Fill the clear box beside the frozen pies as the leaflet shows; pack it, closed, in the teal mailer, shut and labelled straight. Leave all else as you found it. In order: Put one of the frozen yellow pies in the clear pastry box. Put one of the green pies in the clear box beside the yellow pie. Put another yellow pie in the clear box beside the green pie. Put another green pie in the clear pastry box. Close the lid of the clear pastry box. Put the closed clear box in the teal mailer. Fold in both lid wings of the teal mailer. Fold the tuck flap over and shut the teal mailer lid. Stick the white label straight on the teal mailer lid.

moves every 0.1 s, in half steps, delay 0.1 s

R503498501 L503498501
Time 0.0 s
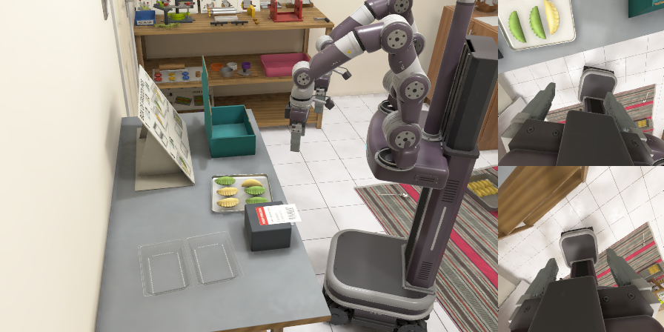C534 R569695642501600500526500597094e626599650 L541691568501600500526500597094e600599563

R503496501 L503496501
R502488499e500490500 L500488500e500490500
R500478500e497478499 L500476500e498478501
R500468500e497466499 L503466501e498466501
R503458501e500460500 L503458501e500460500
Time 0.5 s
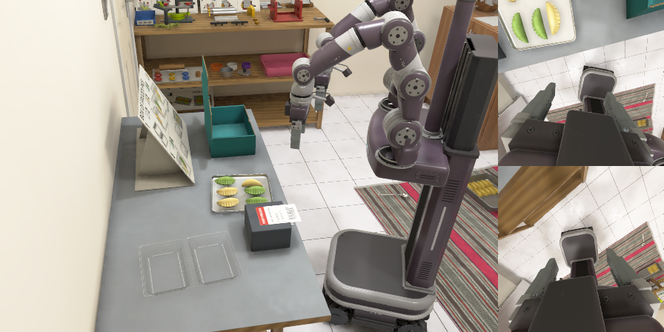C534 R569689642501600500526500597094e626595650 L541685568501600500526499597094e600595563

R503450501e506456501 L503450501e503456501
R503446501e506456501 L503446501e504456499
R502450499e503458501 L503452501e502458499
R502456499e500460500 L500458500e500460500
R501462502e498460501 L500462500e498460501
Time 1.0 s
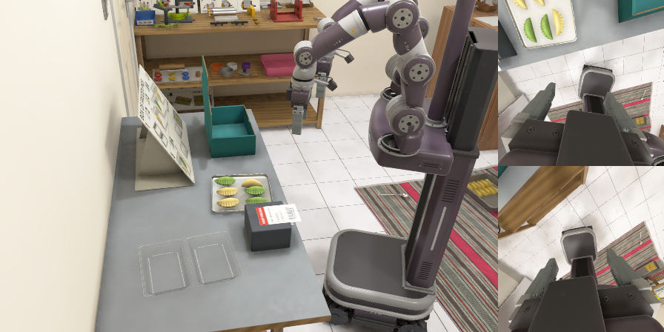C534 R569676642501600500526500597094e627583651 L540672568501600500526500597094e601583563

R501462502e498460501 L503460501e500460500
R503458501e500460500 L503456501e502460499
R503458501e500460500 L503458501e500460500
R503458501e500460500 L502458499e500460500
R500460500e500460500 L500460500e500460500
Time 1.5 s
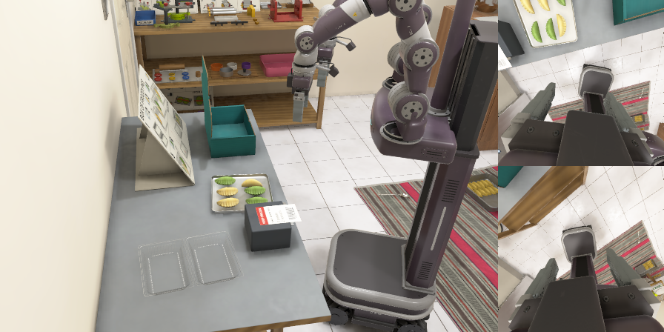C534 R569666642501600500526500597094e627572651 L541662568501600500526499597094e601572563

R502462499e497460499 L501462502e498460501
R503458501e500458500 L503458501e500458500
R503456501e500458500 L503456501e502458499
R503458501e500460500 L503458501e500458500
R502458499e500460500 L503458501e500458500
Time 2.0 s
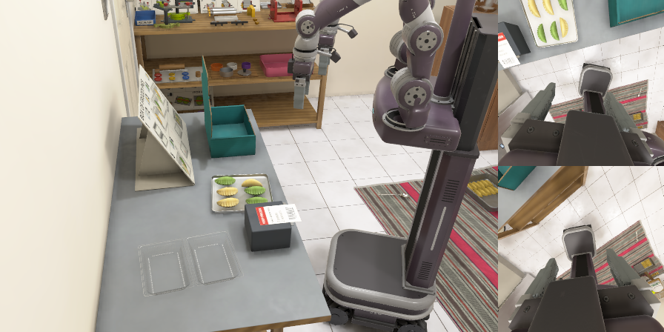C534 R569655642501600500526500597094e627561651 L541651568501600500526500597094e601561563

R500458500e500458500 L502458499e500460500
R501460502e500460500 L502458499e500460500
R503460501e500460500 L501460502e500460500
R503462501e497460499 L501462502e498460501
R503470501e494462499 L503468501e496460501
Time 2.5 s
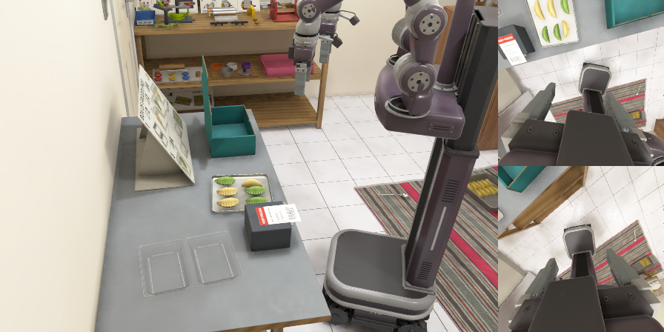C534 R569645642501600500526500597094e626549651 L540640568501600500526500597094e601550563

R501480502e494472499 L503480501e496472501
R500490500
L502496499
hold
hold
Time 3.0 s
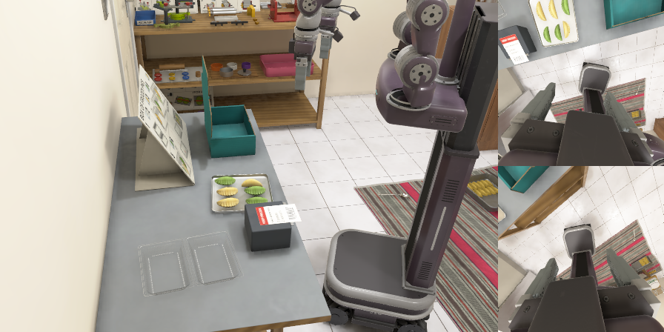C534 R569642642501600500526500597094e626546650 L541638568501600500526499597094e600546563

hold
B500501501
B502506503
B505514507
R499498496 B507523511
B509530514
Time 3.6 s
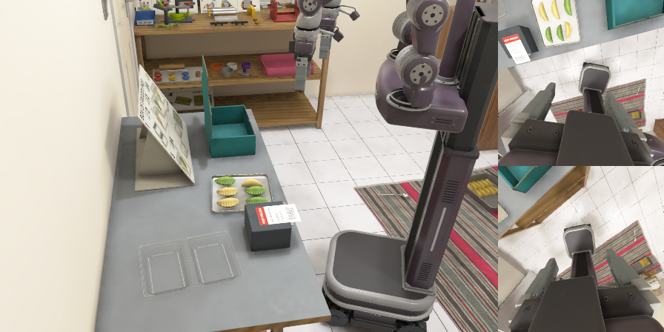C534 R567642639501600500525500597094e622546645 L539638564501600500524500597094e598546557

B511537518
B512543521
B514549524
L502498499 B515555526
B517560528
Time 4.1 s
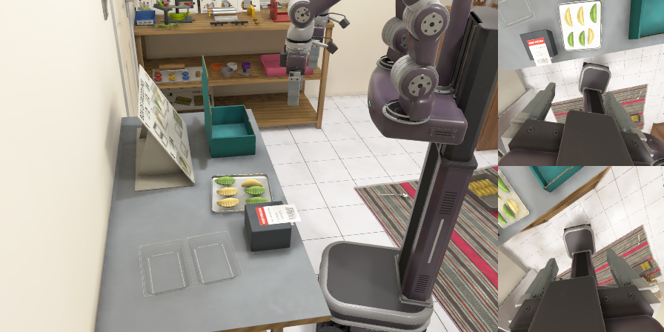C534 R552642611501600500517500599094e606546621 L531638535501600500517500599094e589546531

B518563530
B518565532
B518567533
B519568533
B519568533
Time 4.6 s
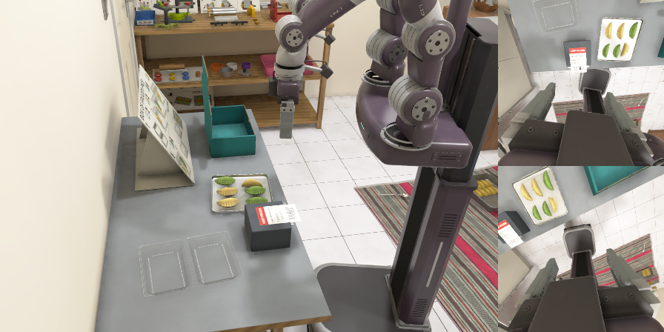C534 R533642563501600500504500600094e586546583 L521638484501600500504499600094e580546492

B518567532
B518564531
B517561530
B516557528
B515553525
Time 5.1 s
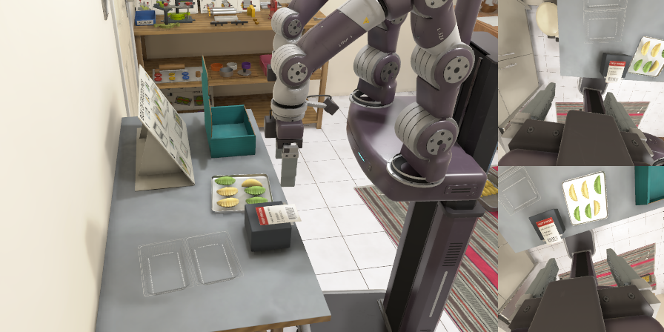C534 R521642518501600501492499600094e572546545 L518638438501600501492499600094e577546454

B514547523
B512541520
B510534517
B508527513
B505519509
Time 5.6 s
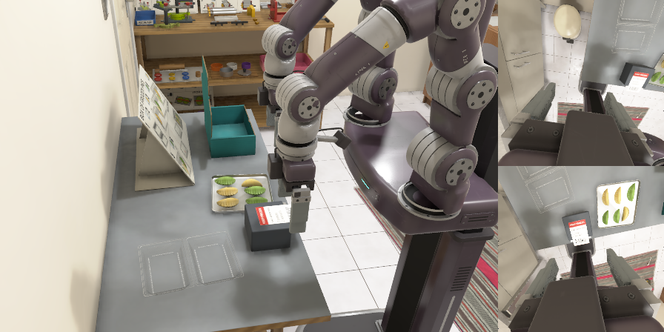C534 R516642492501600501486499599094e565546521 L519638412501600501485499599094e576546431

B503512505
hold
hold
hold
hold
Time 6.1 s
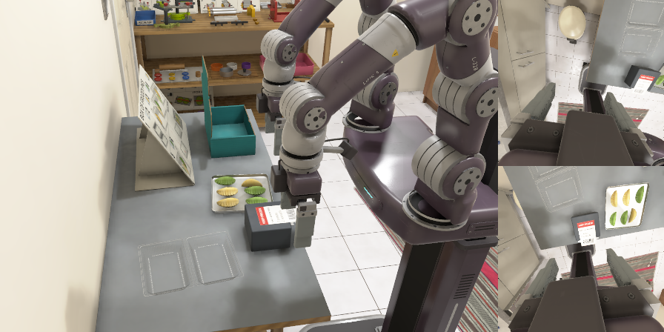C534 R516642487501600501484500599094e564546517 L520638407501600501484500599094e576546427

hold
R498510511500500500460
R492526529500500500460
R484548553500502500460
R479564571501504502500
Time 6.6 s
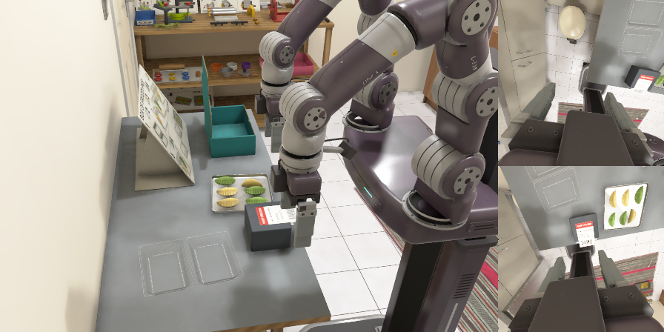C534 R515646491501600500484500599051e561547517 L520638407501600501484499599094e576546427

R474574581499504503500
R472580585501506502500
R471582588501506502500
R472582590502504503500
R472582590502504503500
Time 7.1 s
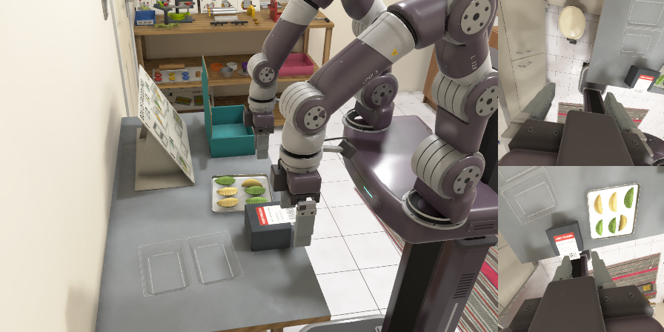C534 R507668513502600499489501599039e544555522 L520638407501600501484499599094e576546427

R474580588502506503500
R474576584
R476570577502504503500
R483552559
R489532538
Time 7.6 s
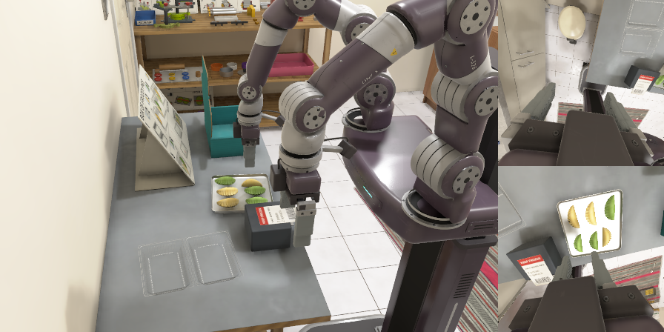C534 R500689535501600499493501600039e528568533 L520638407501600501484499599094e577546427

R496514519
hold
hold
hold
hold
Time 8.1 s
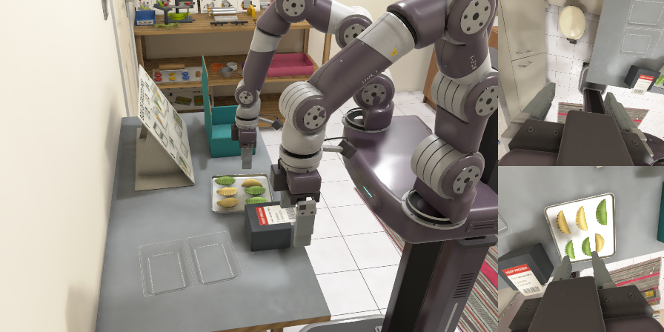C534 R499692538500600500493500600039e527570535 L520638407501600501484500599094e576546427

R501500502
R503508508500502500500
R509522521500504500500
R515540541500508500500
R519562562500510500500
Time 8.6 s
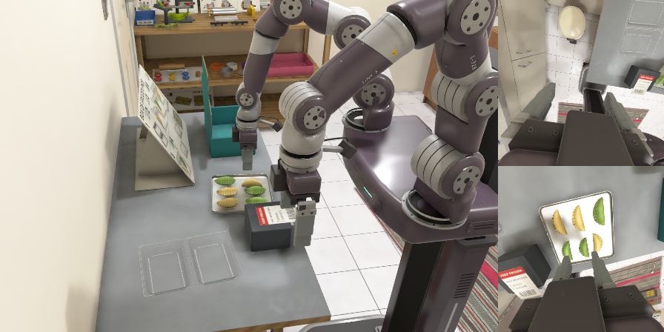C534 R501697543500600500497500600039e525574538 L520638407501600501484499599094e576546427

R518564565500510500500
R516550550501508502500
R510528530
R508510512503502501500
hold
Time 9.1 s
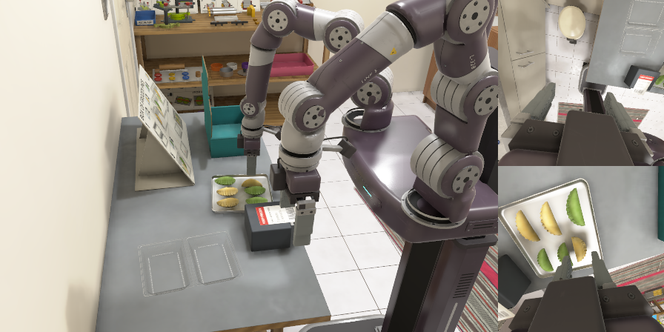C534 R504708554500600500503500600039e521583548 L520638408501600501484500599094e577546427

hold
R500498500500500500500
hold
hold
R502506499
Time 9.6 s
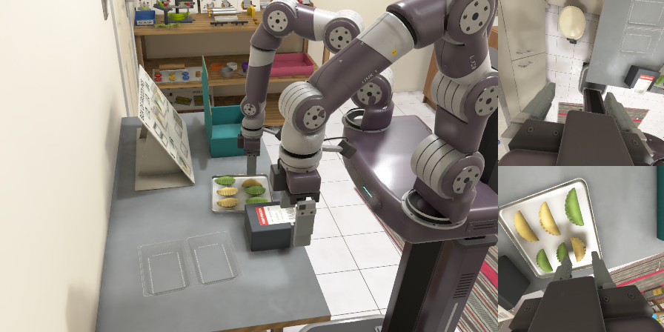C534 R504709554500600500503500600039e521583548 L520638408501600501484500599094e576546427

R502516499
R500526500500498500500
R500532500
R502532499
R502528499
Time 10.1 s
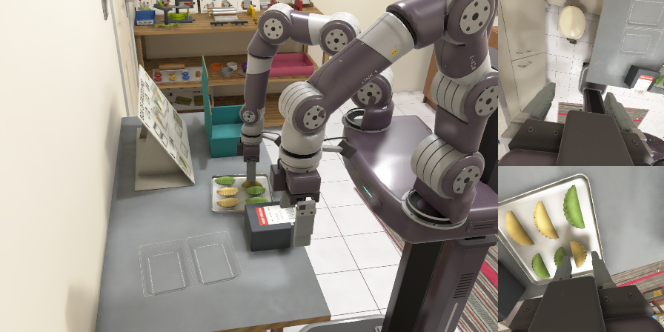C534 R504716554501600500502500600039e518590549 L520638408501600501484500599094e576546427

R502524499
R503524498
R502518499
R500512500
hold
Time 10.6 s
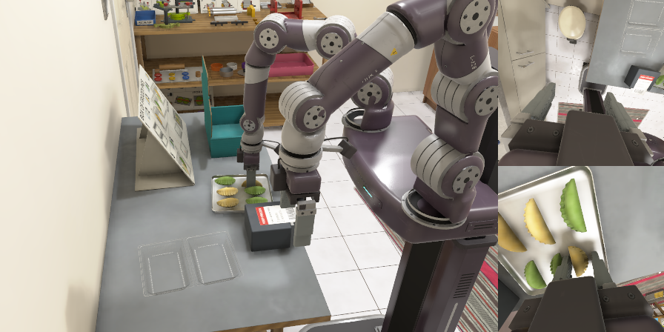C534 R504722553501600500502500600039e516596549 L520638408501600501484500599094e577546427

hold
hold
hold
R504498499
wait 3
R502498499500500500486
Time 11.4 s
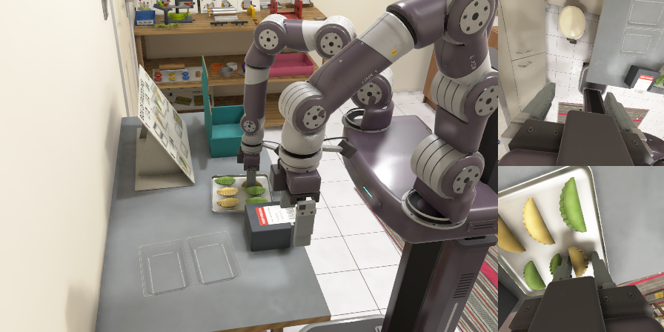C534 R504722553500600500502500600039e516596549 L520638408501600501484500599094e576546427

hold
hold
hold
hold
hold
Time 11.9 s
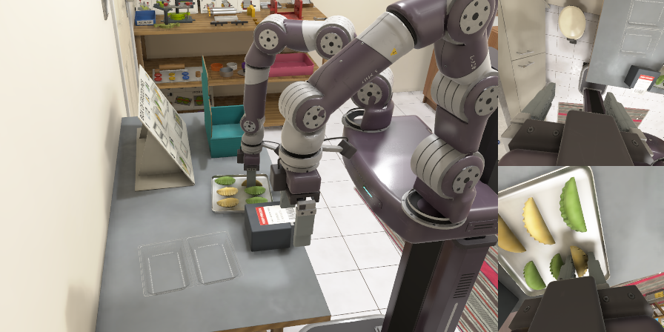C534 R504722553500600500502500600026e516596549 L520638408501600501484500599094e576546427

hold
R503494501
R502484499
R502468499
R495454489
R483448470
R470452446500498500500
